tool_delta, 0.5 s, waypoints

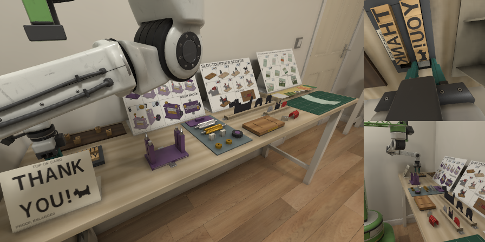R -442 382 428, 0 100 0, 48 0 -88, 36. Base. Camera 414, -2 46 89, 100 4 0

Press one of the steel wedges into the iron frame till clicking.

R500500486500500500464 B500500500
